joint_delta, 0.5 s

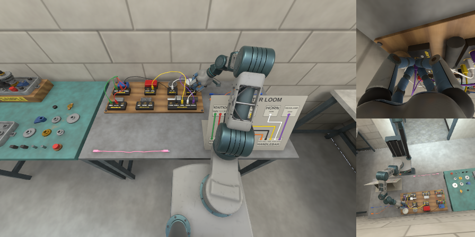R joints 10 -1 35 97 -39 31 -103, 695 81 917, 25 51 -82, -53 78 33, 16, tips 0 -15 156, 12 0 155, 0 20 157, -18 0 158. Torso joints 577. Base. Head 2 56. Camera 10 165 1536, 56 2 -83, 3 -100 0

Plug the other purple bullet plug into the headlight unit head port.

R500500504501502497497485i500500500m500495498r506500497 B500500500
